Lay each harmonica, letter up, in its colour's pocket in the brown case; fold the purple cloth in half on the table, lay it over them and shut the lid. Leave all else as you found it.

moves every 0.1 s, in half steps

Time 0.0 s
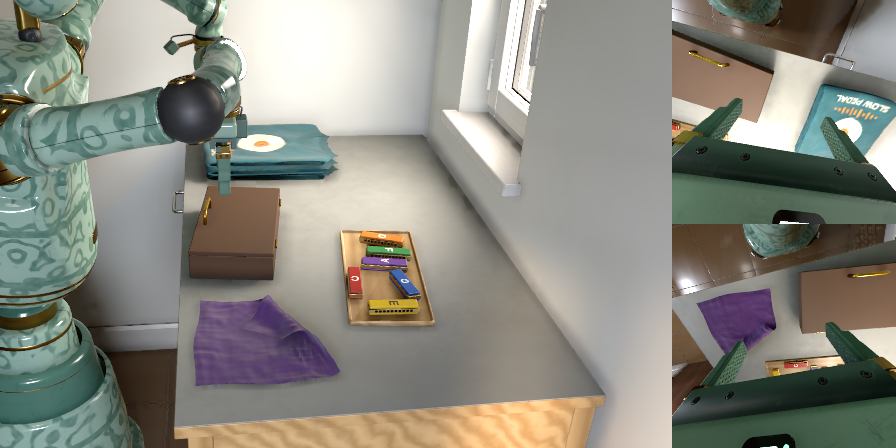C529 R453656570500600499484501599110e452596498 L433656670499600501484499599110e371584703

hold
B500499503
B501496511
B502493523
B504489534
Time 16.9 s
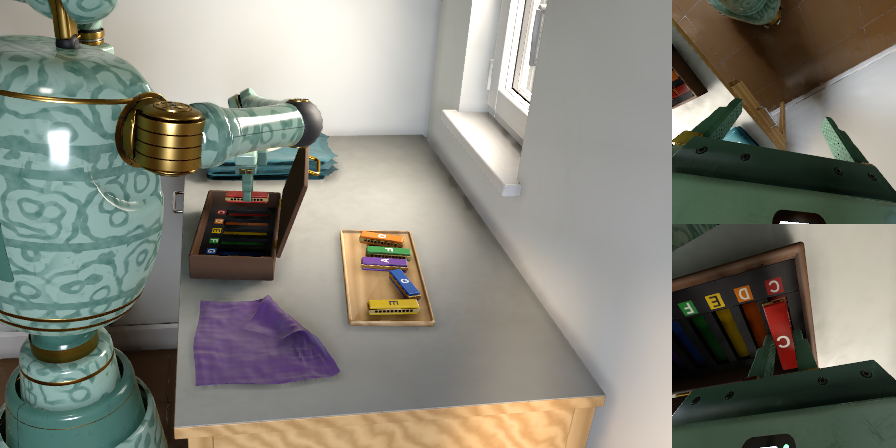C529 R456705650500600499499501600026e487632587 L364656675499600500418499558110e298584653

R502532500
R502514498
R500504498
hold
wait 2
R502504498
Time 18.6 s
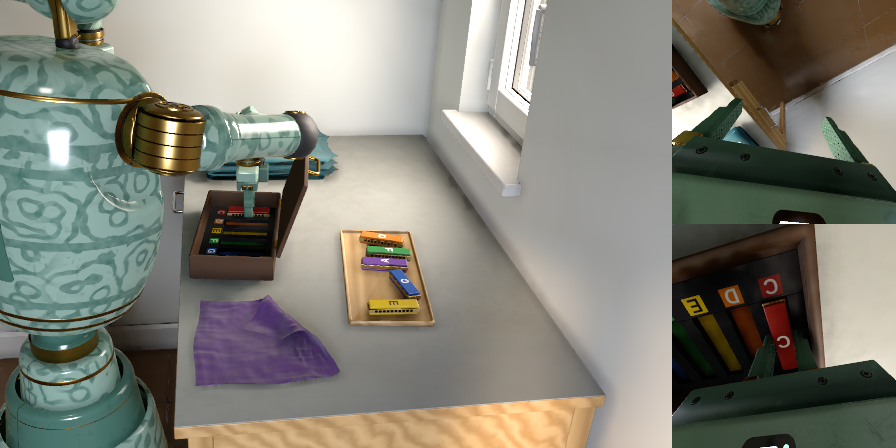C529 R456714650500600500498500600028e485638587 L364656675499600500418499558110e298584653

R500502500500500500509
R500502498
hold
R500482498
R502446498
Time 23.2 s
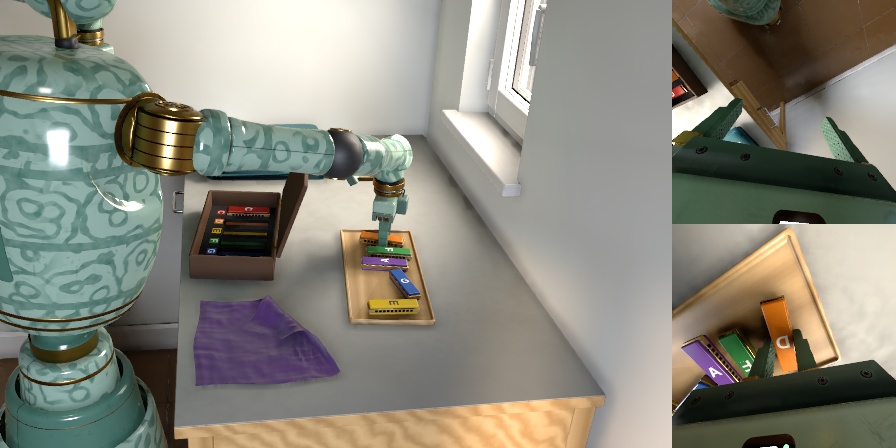C529 R535717624500600500523501597025e506637563 L364656674499600500418499558110e298584653

hold
R500506500502500500510
R500506500502500500505
R500508498500500500500
hold
hold
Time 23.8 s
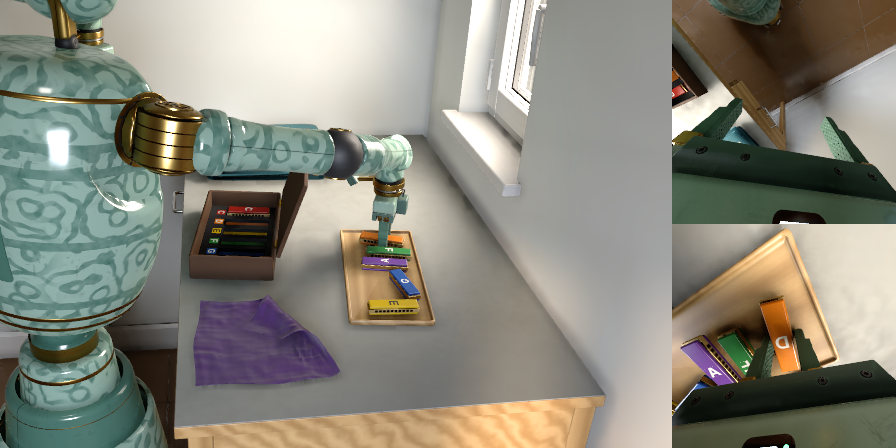C529 R535717624500600500523500597031e506637563 L364656674499600500418499558110e298584653

hold
R500506498500500500469
hold
hold
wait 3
R494464500
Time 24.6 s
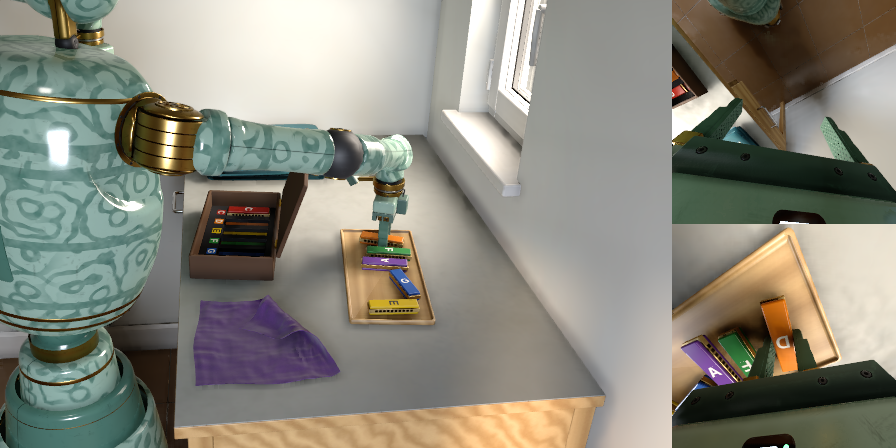C529 R535717624500600499523501597025e506637563 L364656674499600500418499558110e298584653

R488420499
R480394499502500500500
R472392498502500500500
R468394500502500500500
R468396502502500500500
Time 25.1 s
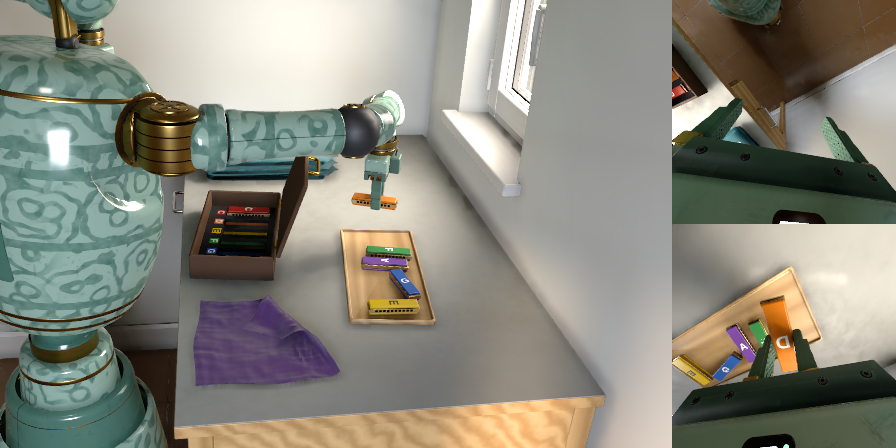C529 R529690624501600501522498597025e512623554 L364656675499600500418499558110e298584653

R466396500502500500500
R464398500502500502500
R458400500502500502500
R450404501502500500500
R438412502502498500500
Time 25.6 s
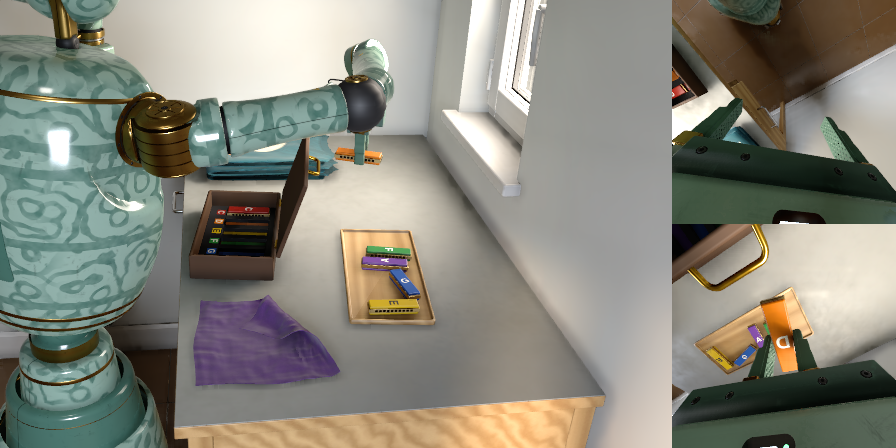C529 R517664625501600504522496597025e513609550 L365656675499600500418499558110e298584653

R426420504502496500500
R416436503500492502500
R408452503498486502500e491482514
R400470502498484502500
R398486504498484502500
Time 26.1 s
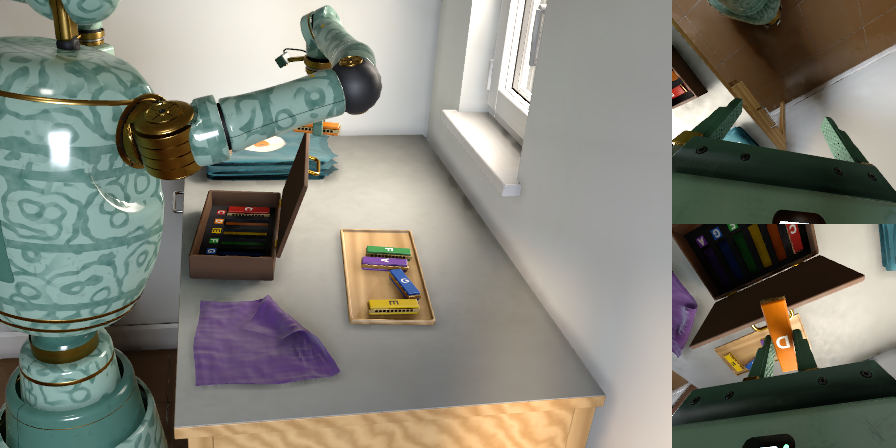C529 R493651626500600504512496599025e511602553 L364656675499600500418499558110e298585653

R395502506498484502500
R395518506498484502500
R405536511498486502500
R415554515498488502500
R431572516
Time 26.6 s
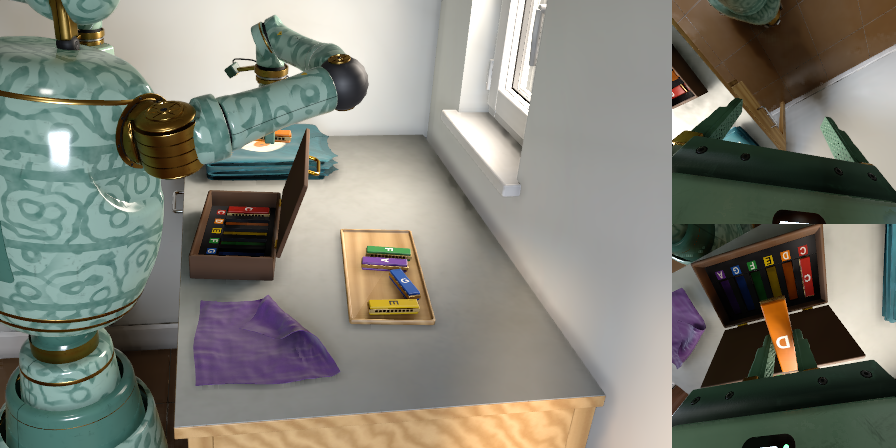C529 R468661630499600501499499600025e506605565 L364656675499600500418499558110e298585653

R445584519500498500500
R463592520
R475596521500500500500
R481598521500500498500
R483600519500500498500
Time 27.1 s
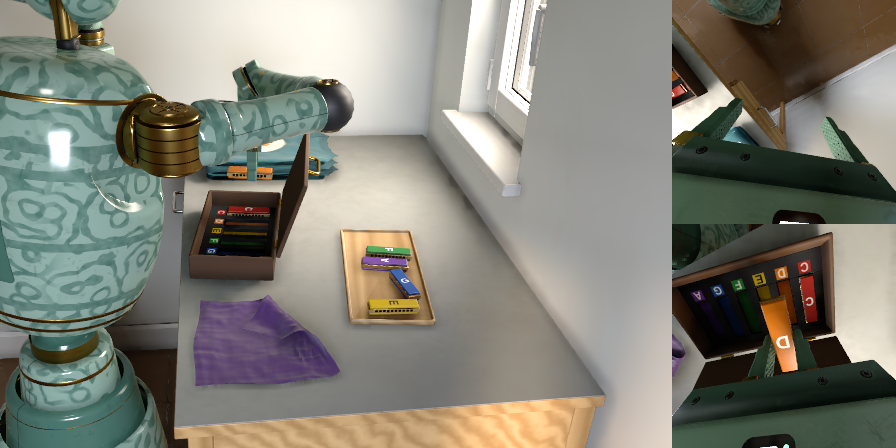C529 R459686635500600500499500600025e501619575 L365656675499600500418499558110e298585653

R487596515
R491590514
R496576508500500500500
R498562502e486544501
R500544500
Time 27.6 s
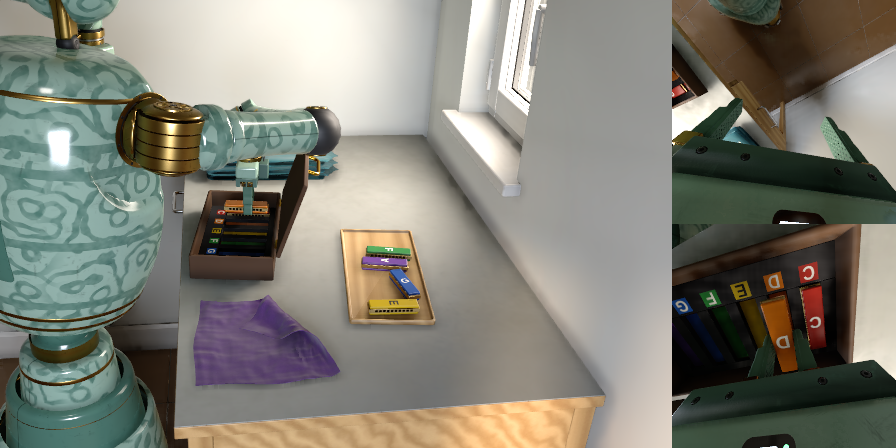C529 R457707638500600499499501600025e495633579 L365656675499600500418499558110e298584653

R502530500
R502516500
hold
hold
R500498498
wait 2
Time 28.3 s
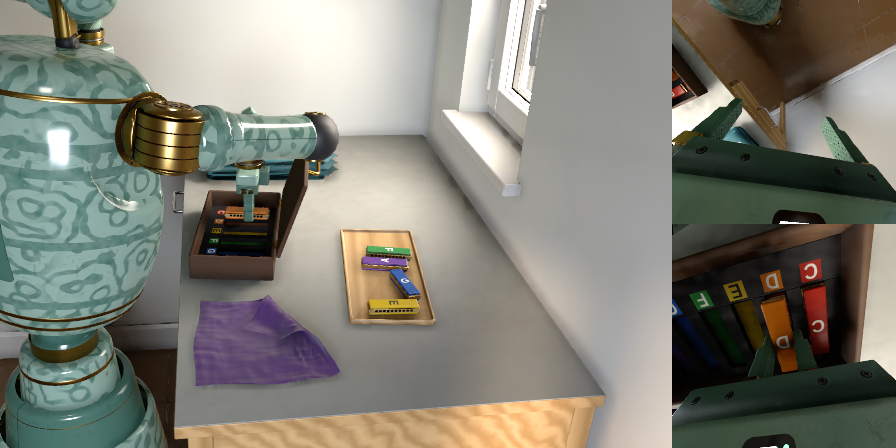C529 R457710638500600500499500600025e495636579 L364656675499600500418499558110e298584653

R498502500
R498506500500498498500
R498514500
R500520500
R500520500
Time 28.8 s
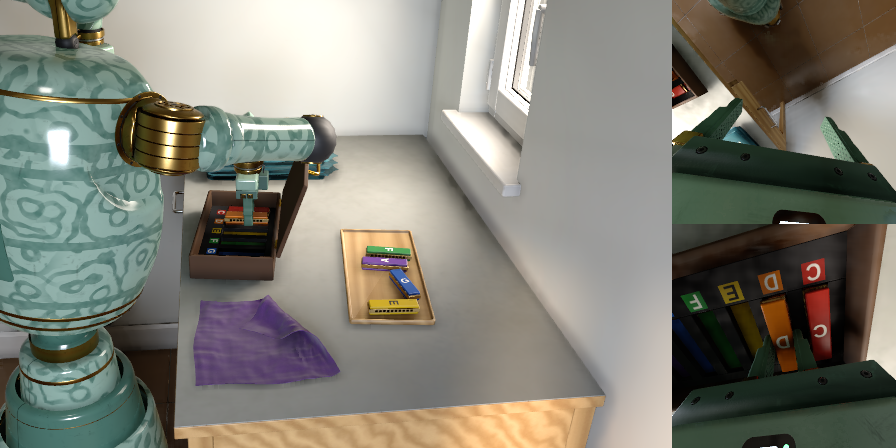C529 R457713638501600500498500600025e494637579 L364656675499600500418499558110e298584653

R500518500
R500516500
R500518500
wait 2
R500504500
R500490500
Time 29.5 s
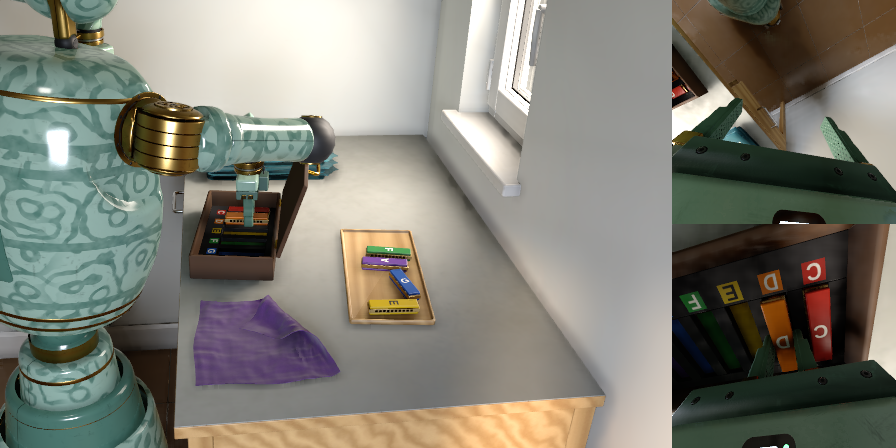C529 R457714638500600499498501600026e493637579 L364656674499600500418499558110e298584653

R498488500
hold
R498502498500502502500
R500512500
R502516498500500500500
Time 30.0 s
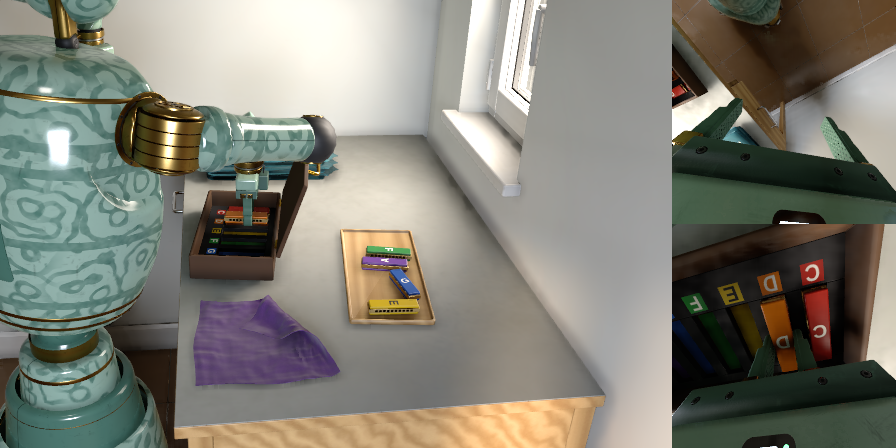C529 R457714638500600500499500600025e494638579 L364656675499600500418499558110e298584653

R500514498
R500516498
R500518498
hold
hold
R500504498
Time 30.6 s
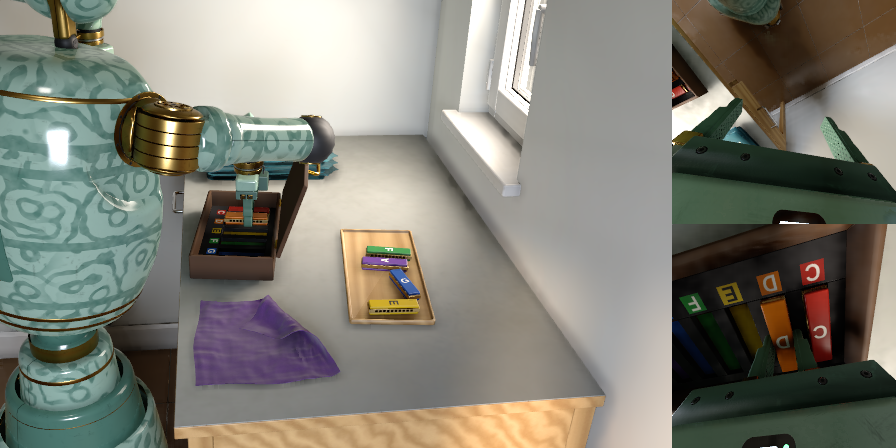C529 R457714638500600499499501600025e493637579 L364656674499600500418499558110e298584653

R500492498
R500488498
hold
R500502498
R500512500
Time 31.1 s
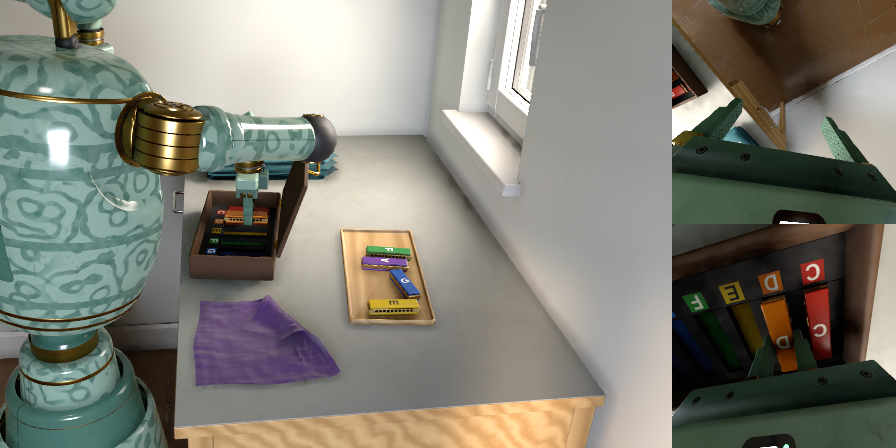C529 R457713638500600500498500600025e494637579 L364656674499600500418499558110e298584653

R500516500
R500514500
R500516500
R500518500
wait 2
R500502498
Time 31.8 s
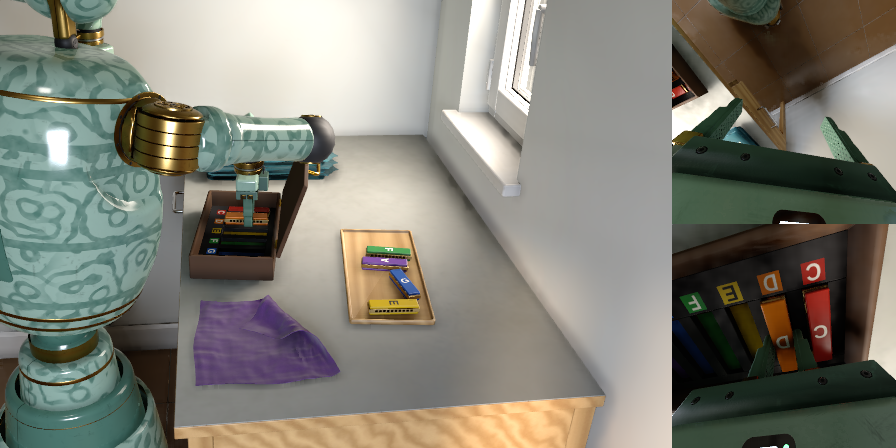C529 R457714638500600499498501600026e493637579 L364656674499600500418499558110e298584653

R500488496
R499484476
R500490460
R502504468
R501510488500500500510
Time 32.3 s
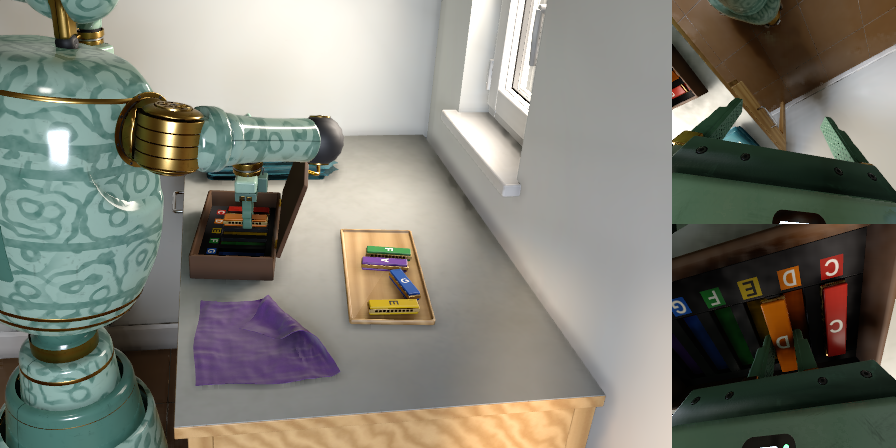C529 R457713633500600500498500600025e497636576 L364656674499600500418499558110e298584653

R498508498500500500509
hold
R500500500
R500498500
R500488500
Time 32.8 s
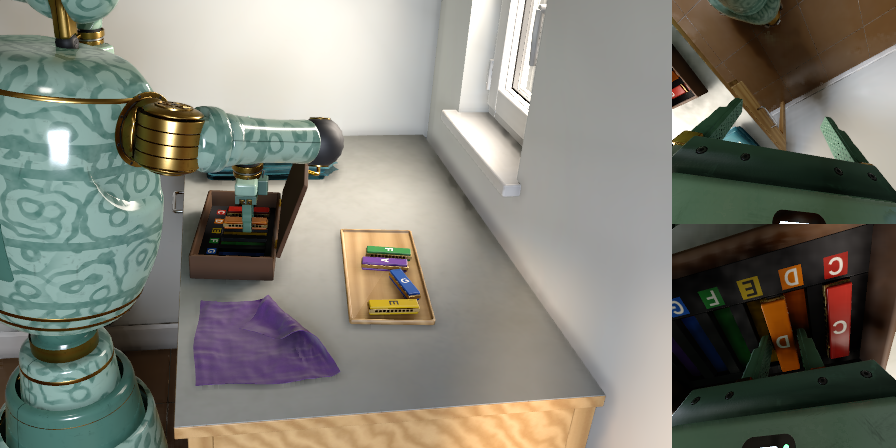C529 R457714632500600500499500600035e497637575 L364656674499600500418499558110e298584653

R500478500
R500484498
R500494498
hold
R500498500500500500465
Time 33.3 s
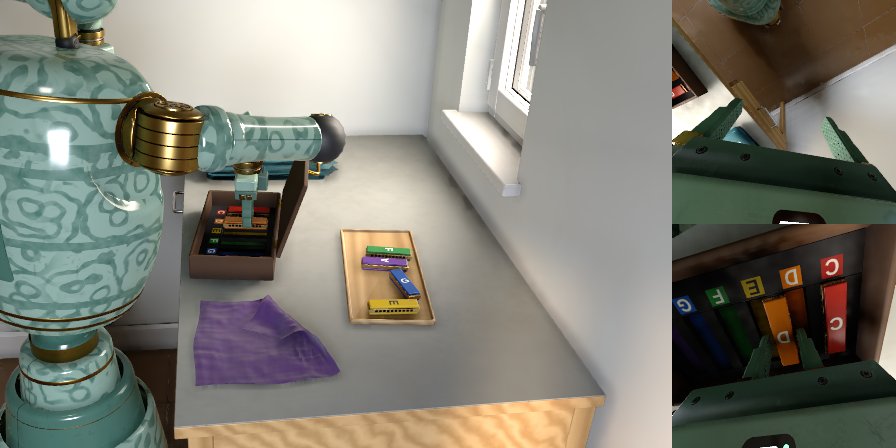C529 R457711632500600500498500600034e498635575 L364656675499600500418499558110e298584653

hold
hold
hold
R500498502
R500492508
R499486516
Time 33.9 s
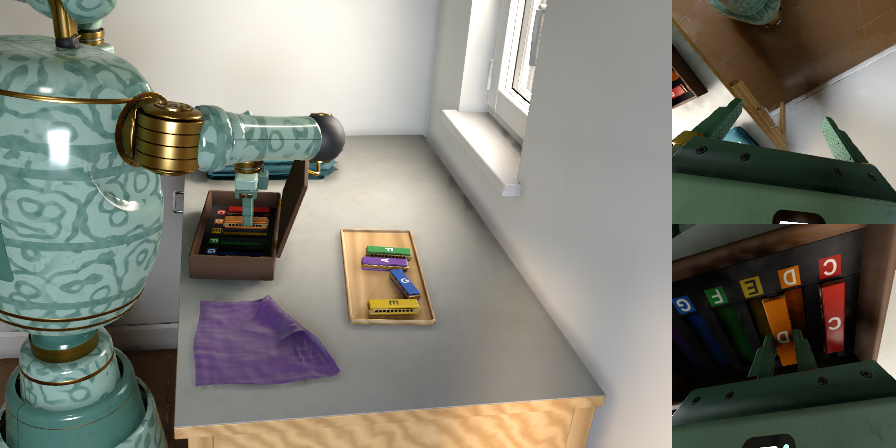C529 R457710633500600500498500600025e497635576 L364656675499600500418499558110e298584653

R499488524
R498492528
R499496520
hold
hold
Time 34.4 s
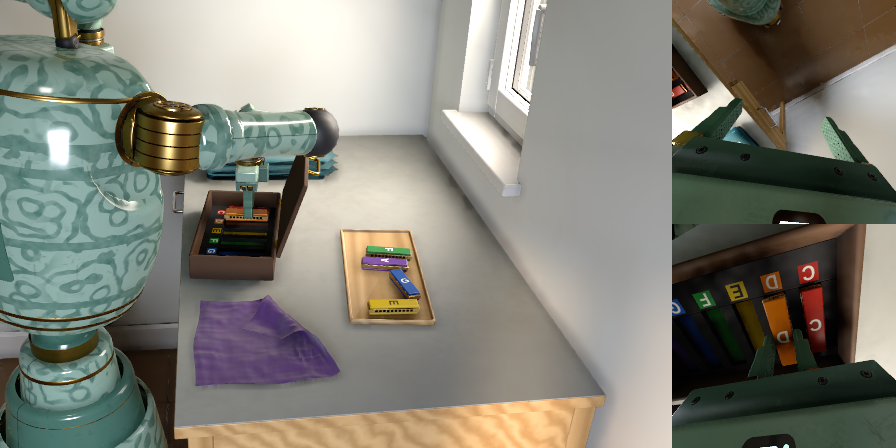C529 R457709638500600500498500600025e495634579 L364656675499600500418499558110e298584653

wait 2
R500498498
hold
R500506498
R500516500
R500520500
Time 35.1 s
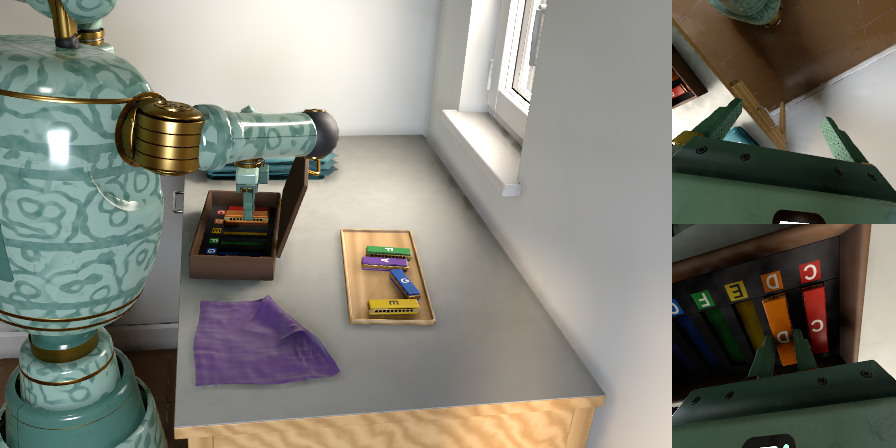C529 R457710638500600500499500600025e495635579 L364656675499600500418499558110e298584653

R500518500
R498512498
hold
R500500498
R500500498
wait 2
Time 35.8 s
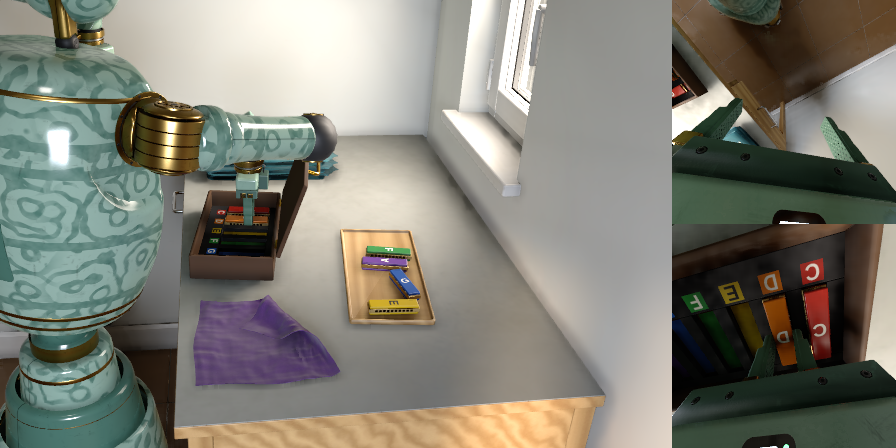C529 R457713638500600500499500600025e494636579 L364656675499600500418499558110e298584653

R500500498500500500510
R500500498500500500509
R500500500
hold
R500480500
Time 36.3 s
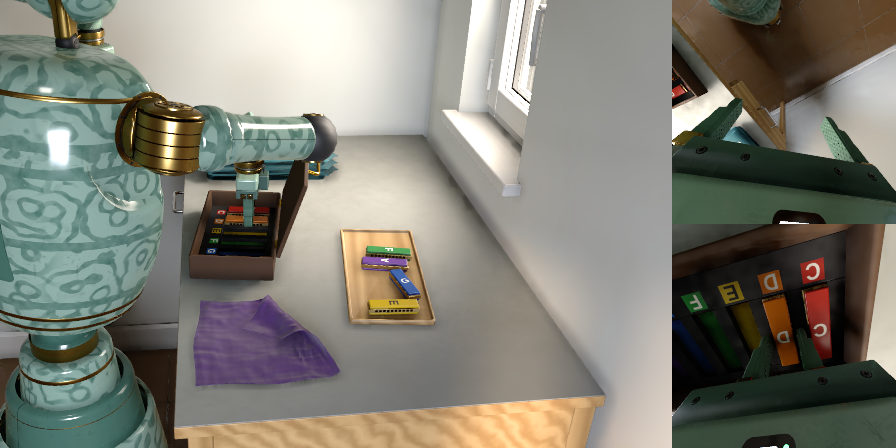C529 R457713638500600500499500600034e494636579 L364656675499600500418499558110e298584653

R500444498e512474497
R507416490
R517410479
R526408469
R534412460500498500500
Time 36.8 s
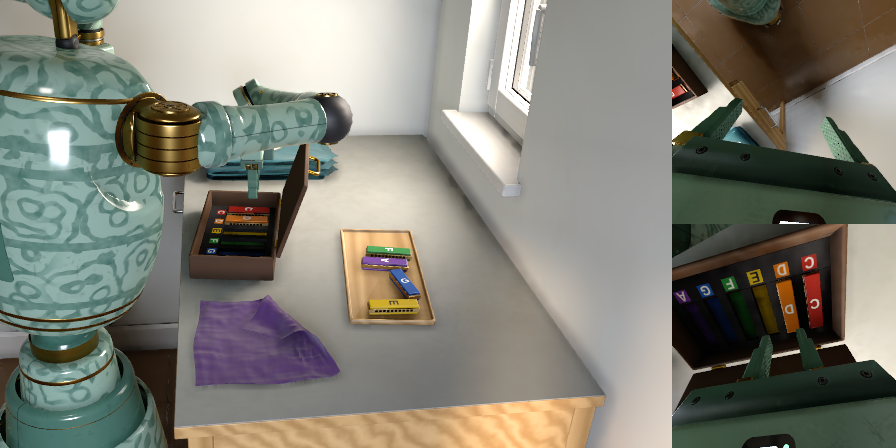C529 R461691633500600501498499600034e500625575 L364656675499600500418499558110e298584653

R539412454
R541414454
R541414454500500500500
R543414452
R547418451500498498500
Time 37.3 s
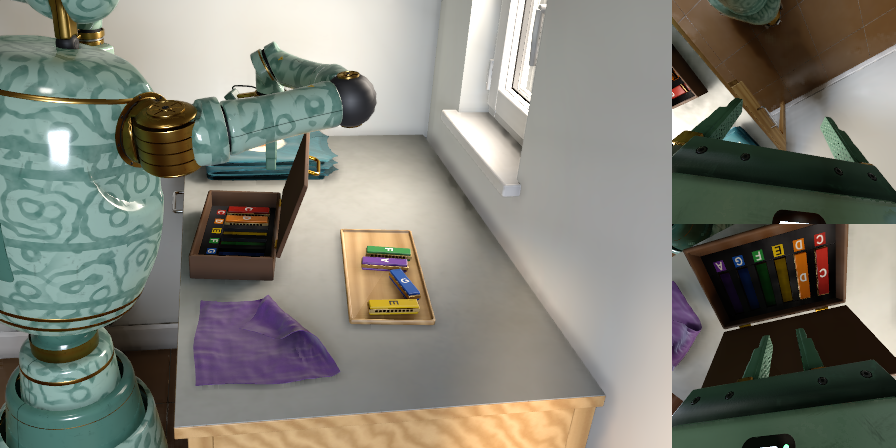C529 R473668621501600502497498600034e509610559 L364656675499600500418499558110e298584653

R553424449
R559434443
R568448438498498500500
R576468436498496500500
R584492437498496500500
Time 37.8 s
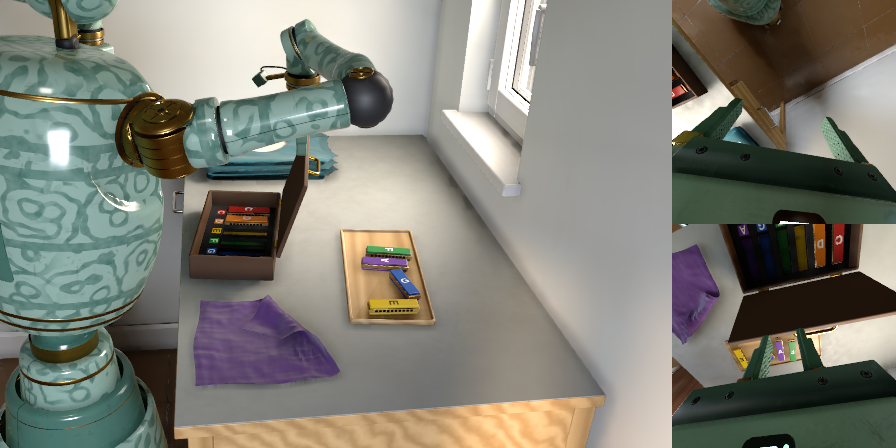C529 R490655605501600502495498600034e514603538 L364656674499600500418499558110e298584653

R584514437498496498500
R580532439498496498500
R576542438498496498500
R570548436
R566552434498498500500
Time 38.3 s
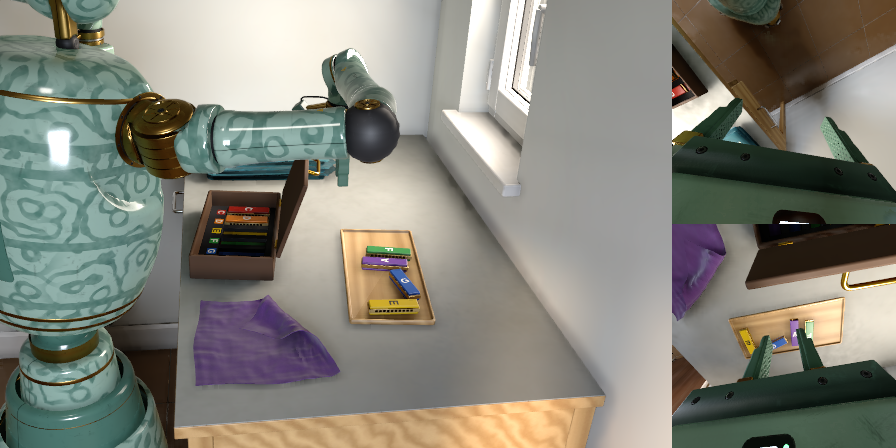C529 R510665588501600501491499600034e516608517 L364656675499600500418499558110e298584653

R560556433
R556558435
R554560433
R550560433498500500500
R548564431
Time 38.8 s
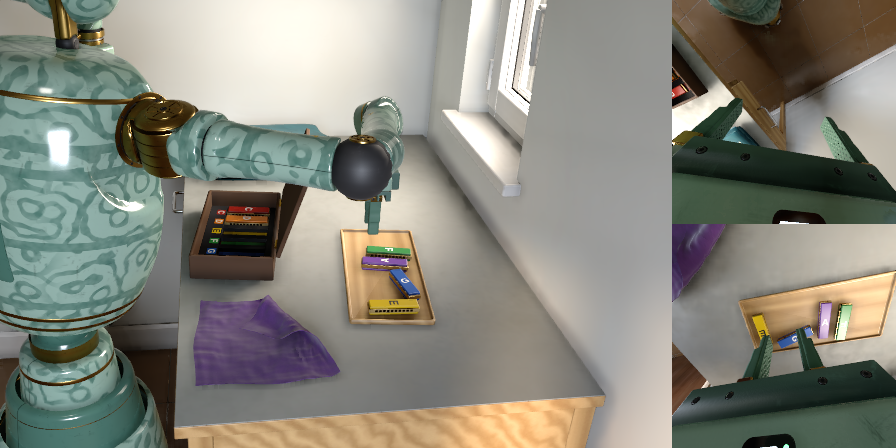C529 R525681570500600500491500600034e512616500 L364656674499600500418499558110e298584653

R548564435
R546566437
R539566446
R528568460500500500500
R517554475
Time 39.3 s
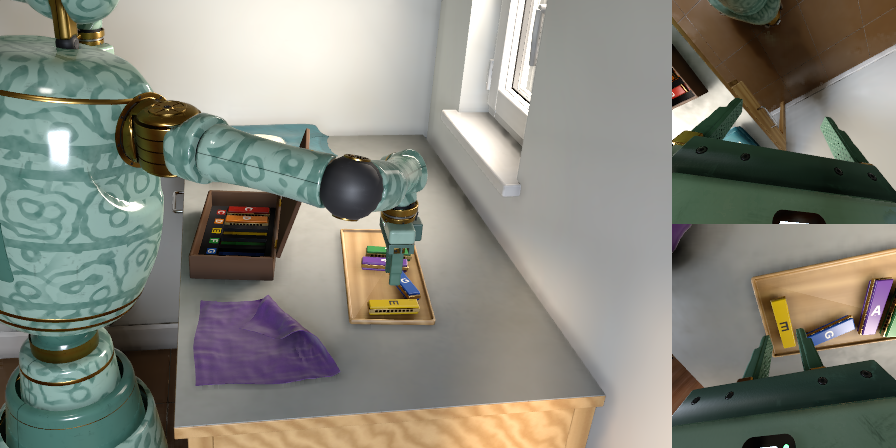C529 R534699556500600500491500600034e509621492 L364656674499600500418499558110e298584653

R509526490
R502506498
hold
hold
R504530502
R508560506
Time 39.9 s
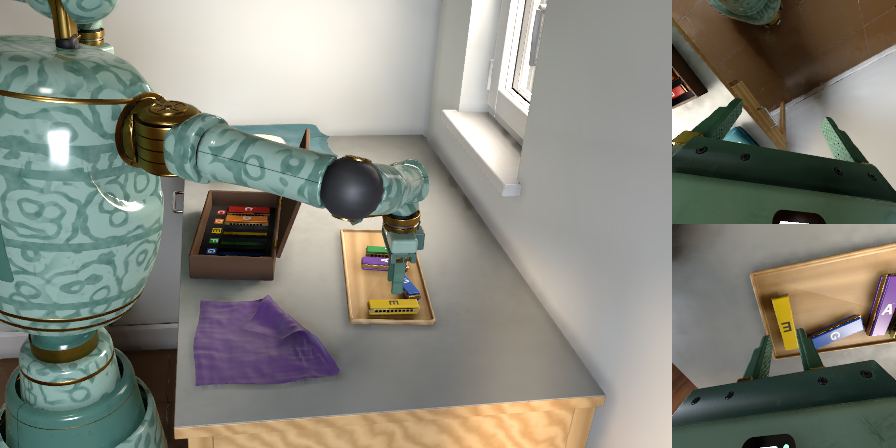C529 R535704556500600500491500600034e510621493 L364656674499600500418499558110e298584653

R506564506500498500500
R502550502
R500528498
hold
hold
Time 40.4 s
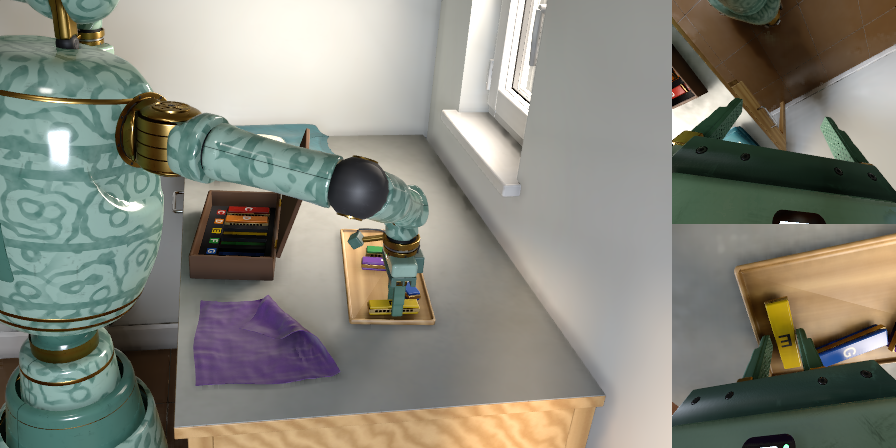C529 R536715556500600500490500599034e512624498 L364656674499600500418499558110e298584653

R498498500500500500465
hold
R500498500
hold
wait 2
R492454506
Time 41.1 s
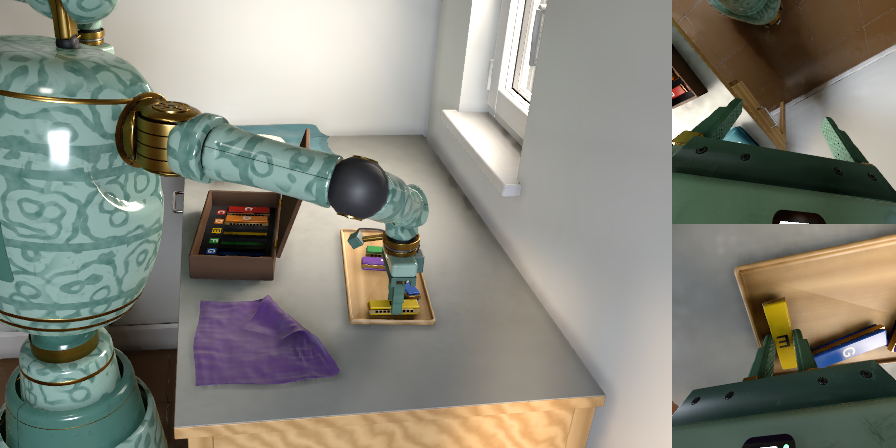C529 R536715556500600500490500599025e512624498 L364656674499600500418499558110e298584653

R483410513
R473392522504500502500
R464396530510500505500
R462400534512500505500
R460400536512500505500
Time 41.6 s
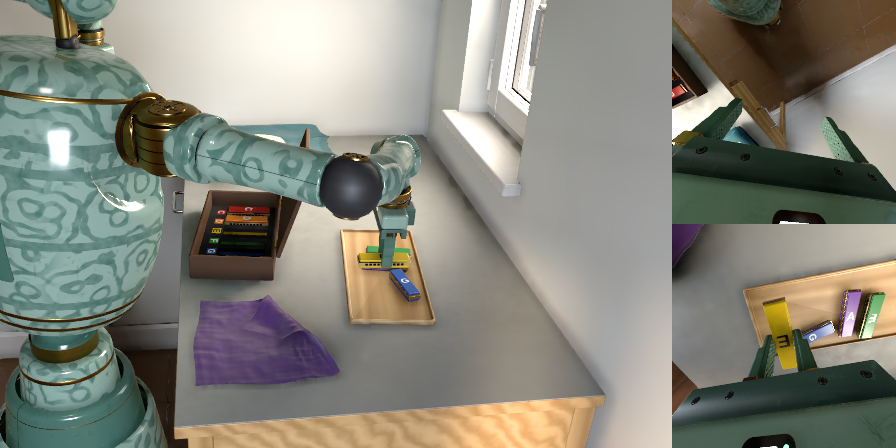C529 R529689563498600506490494599025e509620492 L365656674499600500418499558110e298584653

R456400535510500507500
R454400537510500507500
R448404535512500505500
R442408533512500505500
R432416528508500506500
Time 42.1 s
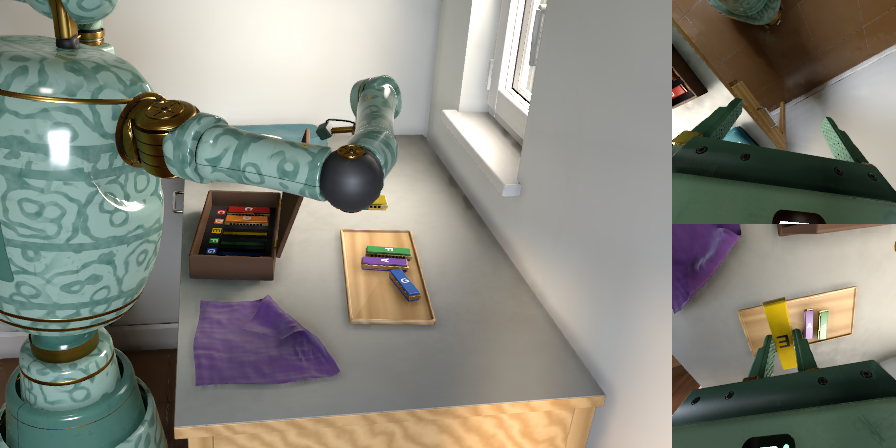C529 R516663573494599516491483598025e509617492 L365656674499600500418499558110e298584653

R421426521502500508500e509474523 Le500500500
R407440511488502507500
R398454500475504509500
R390476492467504508500
R391494488467502508500
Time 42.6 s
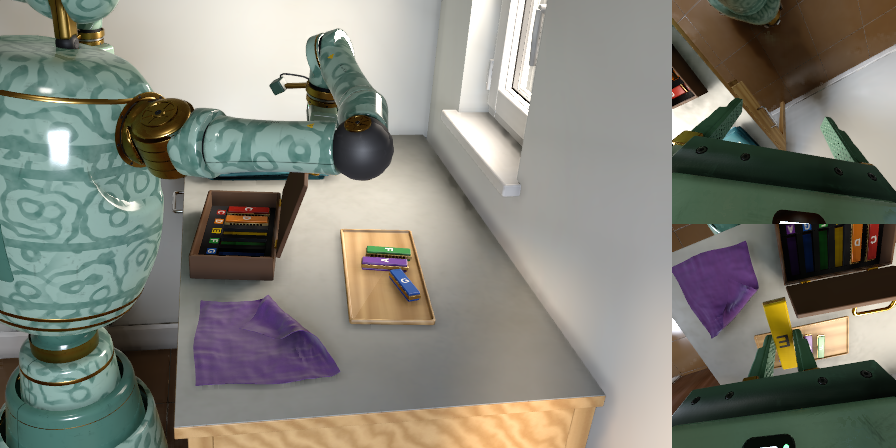C529 R491649575489599502494497600025e513609504 L364656674499600500418499558110e298584653

R392510496467502508500
R395526510467504508500
R408542533478504505500
R425556554490502501500e499508612
R444564567502502496500e492516604
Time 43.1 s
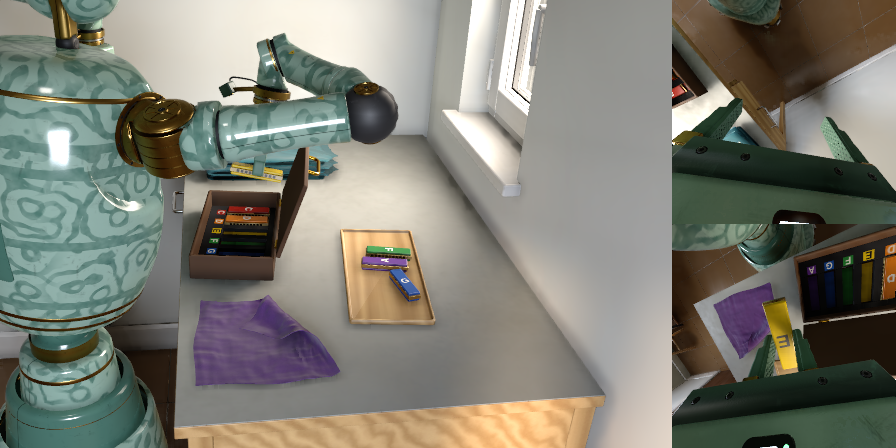C529 R466658581485597480496520598025e516606532 L364656675499600500418499558110e298584653

R459568578510502493500e489522591
R471572584514502493500
R481572587514500493500
R487574589515500491500
R489574588515500491500
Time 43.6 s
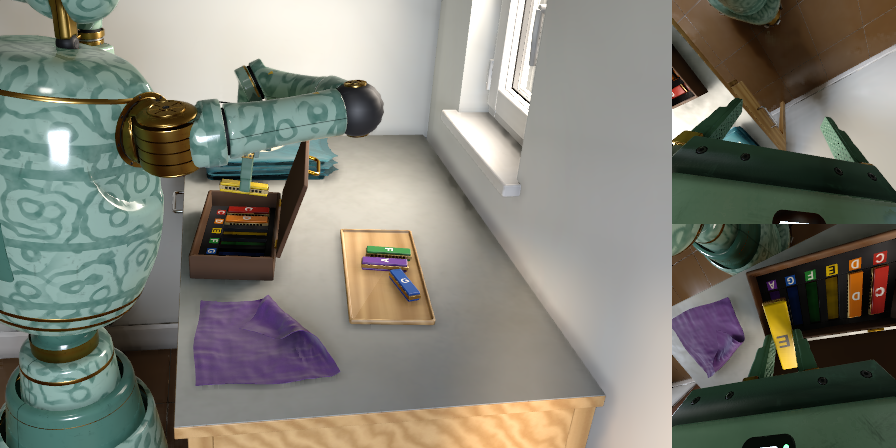C529 R459677603492599489498511599025e512613555 L365656674499600500418499558110e298584653

R489574586515500491500
R491576584515500489500
R492576576513500491500
R492576564508500494500
R496572540
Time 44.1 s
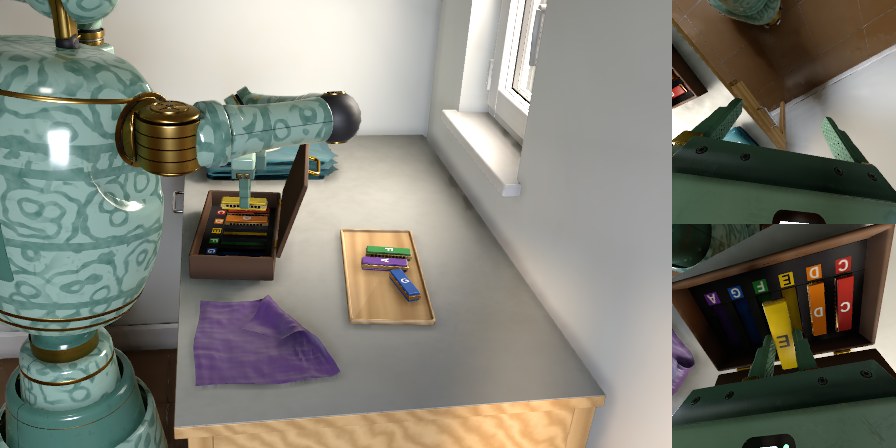C529 R457696624500600499498501600025e503624571 L364656675499600500418499558110e298584653

R499566518
R500550506
R500532504502500500500
R500516502
hold
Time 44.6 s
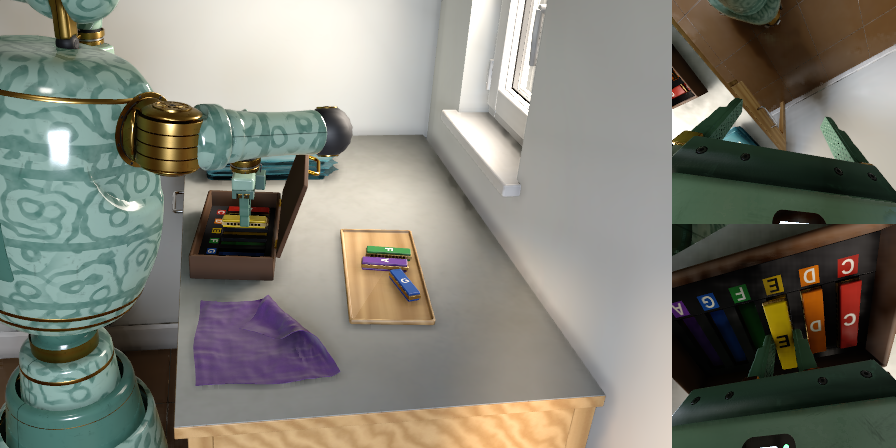C529 R456708627500600500498500600025e501631573 L364656675499600500418499558110e298584653

hold
hold
hold
R502506500
R502512502
R500518502
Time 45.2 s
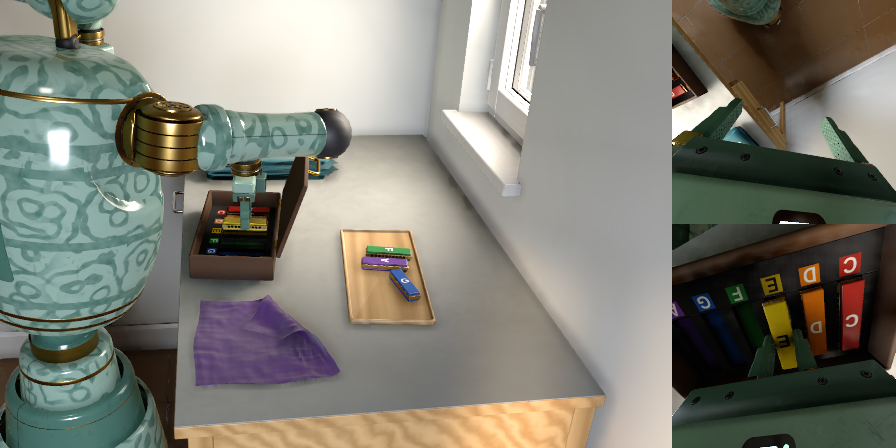C529 R457710627500600500498500600025e500632573 L364656675499600500418499558110e298584653

R500520500
R500520498
R500516500
R500512500
hold
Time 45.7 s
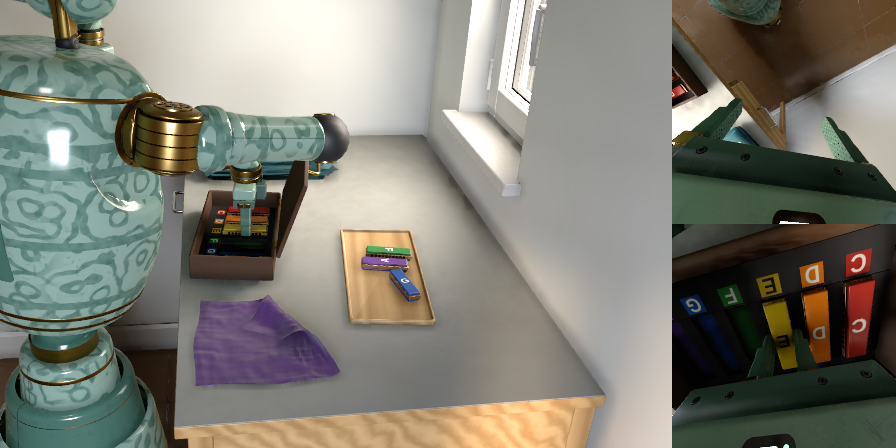C529 R457714627500600500498500600025e499634573 L364656674499600500418499558110e298584653

hold
hold
R500506498502500500510
R500506498502500500509
hold
hold
